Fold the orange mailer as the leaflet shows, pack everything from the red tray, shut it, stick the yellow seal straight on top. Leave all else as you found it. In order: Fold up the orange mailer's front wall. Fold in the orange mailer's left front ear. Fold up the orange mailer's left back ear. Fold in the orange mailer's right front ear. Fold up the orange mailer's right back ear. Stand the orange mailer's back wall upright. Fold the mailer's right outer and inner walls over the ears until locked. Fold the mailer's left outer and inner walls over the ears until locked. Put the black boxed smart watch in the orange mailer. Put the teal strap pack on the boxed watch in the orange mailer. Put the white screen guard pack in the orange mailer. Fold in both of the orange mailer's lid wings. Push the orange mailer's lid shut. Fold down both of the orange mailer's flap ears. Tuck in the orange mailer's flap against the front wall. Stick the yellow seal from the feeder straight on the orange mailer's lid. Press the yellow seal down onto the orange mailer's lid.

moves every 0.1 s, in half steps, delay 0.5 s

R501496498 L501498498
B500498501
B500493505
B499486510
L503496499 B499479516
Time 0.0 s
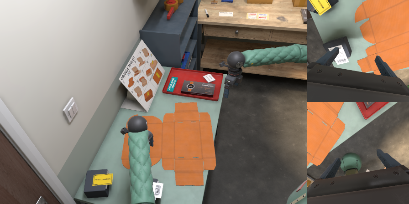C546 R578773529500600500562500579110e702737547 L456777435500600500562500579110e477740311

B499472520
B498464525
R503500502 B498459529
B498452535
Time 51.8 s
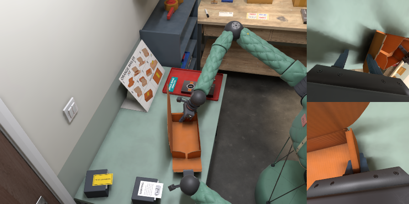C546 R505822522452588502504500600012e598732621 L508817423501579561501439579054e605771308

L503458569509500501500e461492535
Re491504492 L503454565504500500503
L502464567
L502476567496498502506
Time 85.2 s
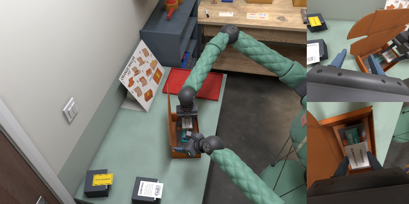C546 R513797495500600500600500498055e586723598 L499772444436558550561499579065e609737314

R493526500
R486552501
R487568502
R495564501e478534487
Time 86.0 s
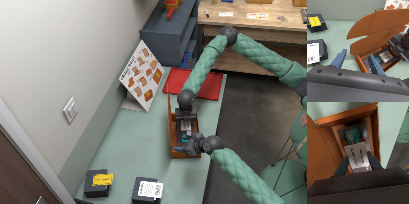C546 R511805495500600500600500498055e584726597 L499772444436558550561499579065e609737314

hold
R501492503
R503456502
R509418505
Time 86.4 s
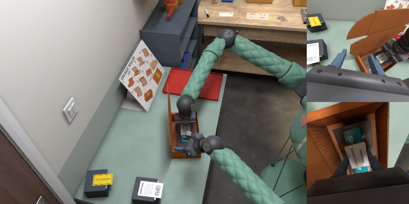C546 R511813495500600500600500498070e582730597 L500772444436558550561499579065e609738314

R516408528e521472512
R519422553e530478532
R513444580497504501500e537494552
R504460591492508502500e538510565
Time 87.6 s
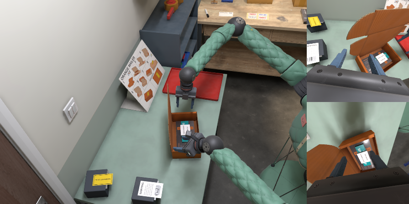C546 R511788520489598483597507478070e601726620 L499772444436559550561499579065e609738314

R479462536455546524500e549526543
R481464533459540522500e537522531
R489476522473528514500
R496486511487514506500
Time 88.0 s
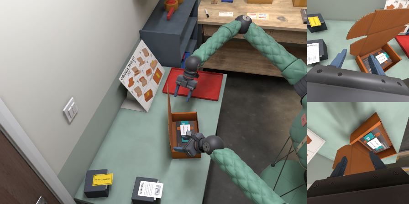C546 R506780528463584461582510443067e615734638 L500772444436559550561499579065e609738314

hold
hold
hold
hold
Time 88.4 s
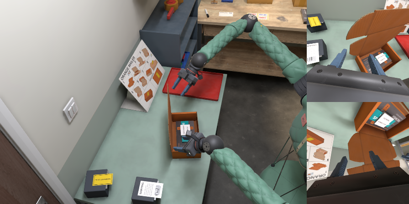C546 R502773535437562454559500419067e627739648 L500772444436559550561499579065e609738314

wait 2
R502496497
hold
R502496497
hold
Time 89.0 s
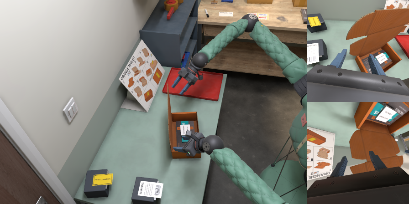C546 R501772536434560454556498417067e629739649 L499772444436559550561499579065e608738314

hold
R488510488 L488510509501498498500
R474524477 L474524520499498497500
R465534472 L466532526499498497500
R466532475 L466530526501498498500
R468526476 L470528524501498498500
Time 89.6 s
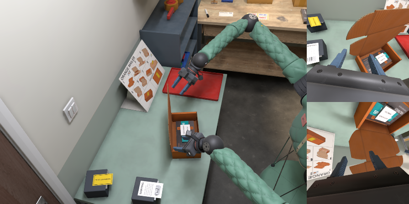C546 R501772535434560454556498417067e629739649 L499772444436559550561499579065e608738314

R470524475e456500469 L472524523
R476522478 L477520519
R482514483 L484516516
R490508485500502500500 L491506515499498502500
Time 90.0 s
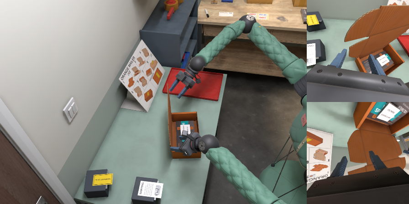C546 R496777532435560454556498417067e623739646 L495777448436560549560498580065e603738318

R496500484501506498500 L497500517498494499500
R503498490502514497500 L504496509498486496500e481484528
R509496496505524496500 L509496501496476495500
R513496498507532492497 L512494500495468492500
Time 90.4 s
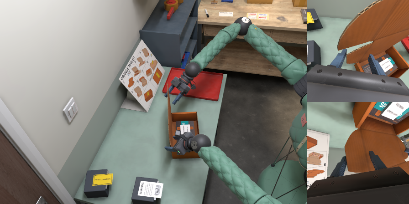C546 R489783527434560454556498417067e616739641 L488783453437560549559497581065e597740324

R514494497506536490500e474464461 L513496501493464491500
R512496496504538489500e472462458 L512496503494462490500
R513496494504538489500 L514496504494462490500
R514496492504538489500 L514496504494462490500
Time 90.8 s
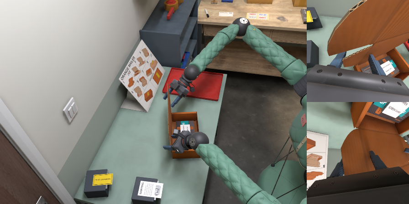C546 R488784525433561458552498414068e613738638 L486784455435562545555498583066e594738327

R516494493505538491500 L516496505496462491500
R516494493503538495500e467470450 L514494504497462493500e473472556
R517494491504536498500e469472451 L516494505497464498500e474472555
R518494485503522499500e474482461 L519494511498476499500
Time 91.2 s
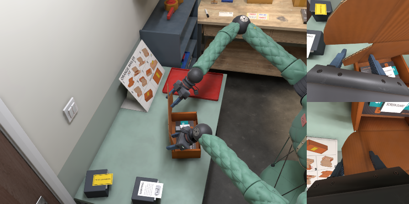C546 R490784525429567478528498404066e611731633 L488784455430567525532498595067e592732333

R519496479 L520496517
R519496467500502500500 L522494529
R520494458500502500485 L521494538500500500484
R517494464 L517494534
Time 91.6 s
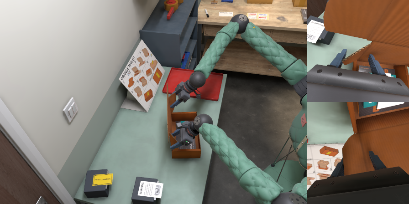C546 R492784525430572499501499400065e606724625 L491784455431572504506499600066e588726342

R513496475500500500463 L512496523500500500462
R508496491 L508496507
R506496506500500500478 L507498492500500500476
R508496518e503504507 L508496479
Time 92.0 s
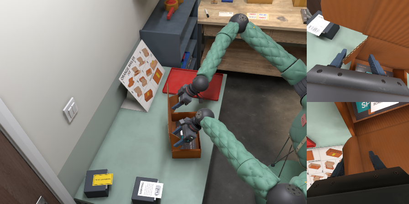C546 R496784519431572506491500400065e603720619 L495784460431572497495500600066e585722350

R513494522500498500500 L512496477
R511494513 L509494485
hold
L501498498
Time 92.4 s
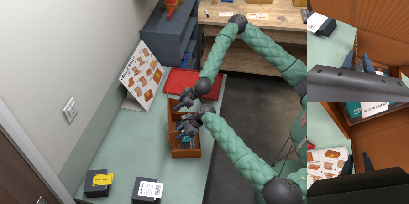C546 R498784516431572506491500400019e602720618 L497784464431572496495500600019e584721351

hold
hold
hold
L504498498
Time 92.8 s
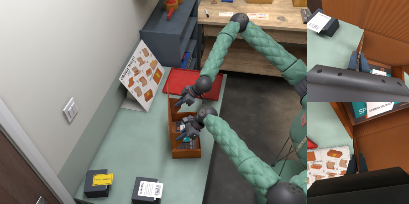C546 R499784519431572506491500400008e605720620 L498784460431572496495500600008e586722348

hold
L502496497
hold
hold
hold
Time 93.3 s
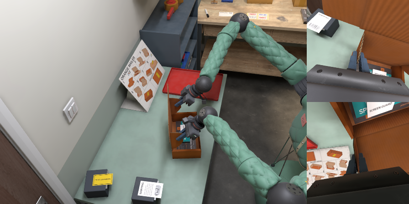C546 R499784519431572506491500400008e605720620 L498784460431572497495500600008e586722348

R503496499502500501497 L503498499499500502497
hold
R504498498
R505500499499500502497 L505498499501500503497
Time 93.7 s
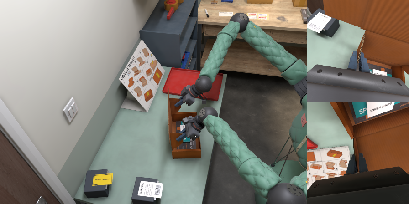C546 R499784519431572506491500400008e605720620 L498784459431572497495500600008e586722347

R520506498500500512500 L519506500502500508500
R533514499499500521500 L533514499502500515500e500510493
R539522497499500525506 L539522500502500520506
R538530499499500525500 L538530499501500517500
R536536498498500522500e491532511 L535536500502502515500
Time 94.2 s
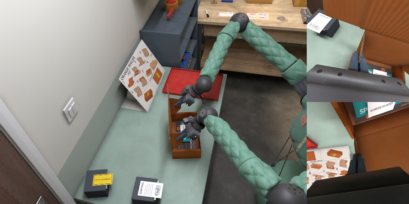C546 R499784519431572507491501400003e605720620 L498784459431572496495500600003e586722347

R529540499498498520500e488534509 L531538500504502516500
R524542498498498522506e483542509 L526540499503500518500
R522544499499498525500e478550506 L523544500503502518500
R517544499499500525500e475550504 L519544500503502518500
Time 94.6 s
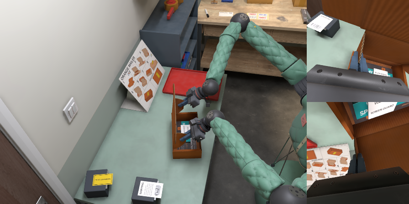C546 R504786519421561506491499400002e606722624 L503786459422563497495499600003e588722345

R515538498498500522500e475548499 L514538499501502517500
R510524499498498515500 L510524499503502511500
R505512499500498507500 L505512499
R503502499 L503502499502500501500
